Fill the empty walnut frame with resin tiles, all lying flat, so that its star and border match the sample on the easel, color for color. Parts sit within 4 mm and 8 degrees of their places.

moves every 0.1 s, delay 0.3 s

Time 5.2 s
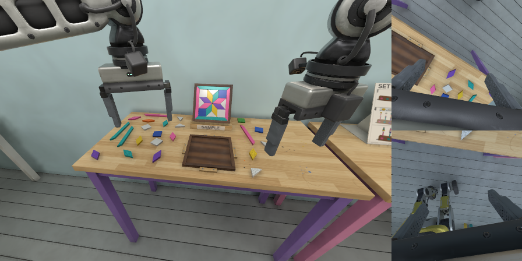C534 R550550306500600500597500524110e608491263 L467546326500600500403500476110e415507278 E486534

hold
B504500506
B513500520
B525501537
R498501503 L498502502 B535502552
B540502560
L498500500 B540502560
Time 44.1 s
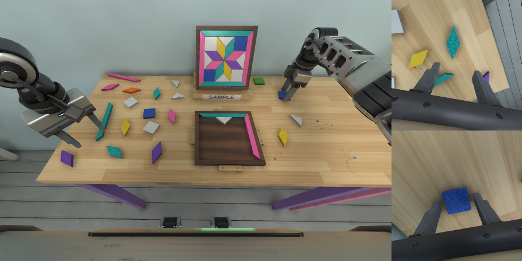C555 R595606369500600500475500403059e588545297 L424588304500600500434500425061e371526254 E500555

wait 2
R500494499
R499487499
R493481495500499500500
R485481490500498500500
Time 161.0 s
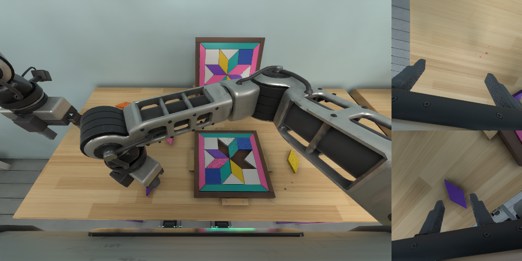C555 R467599278500600500584500446047e534548302 L412588304500600500600500499110e369530246 E500555

R500512501
R500508500
R500504500
R500502500
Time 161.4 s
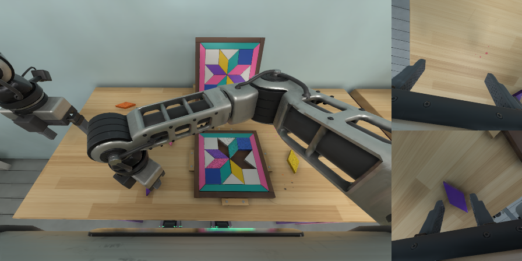C555 R467604278500600500584500446047e535551302 L412588304500600500600500499110e369530246 E500555

hold
hold
R500500500500499500471
hold
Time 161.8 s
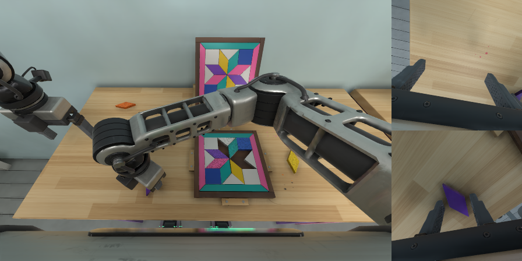C555 R467606278500600500584500446047e535551302 L412588304500600500600500499110e369530246 E500555

hold
hold
hold
hold
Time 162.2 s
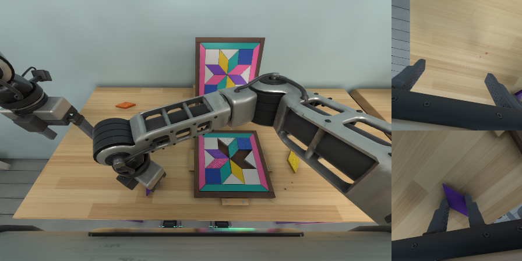C555 R467606278500600500585500447030e535551302 L412588304500600500600500499110e369530246 E500555

R500493500
R501486500500502500500
R508482501500507500500
R518481503500514500500
R534486506500525500500e533502506
R548493509499536500500e548508504
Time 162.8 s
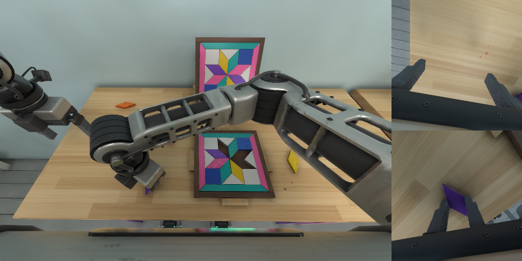C555 R467602278500600500583500445030e536549303 L412588304500600500600500499110e369530246 E500555

R555498510499542500500
R558499510500544499500
R559500511500545499500
R559501511499545499500
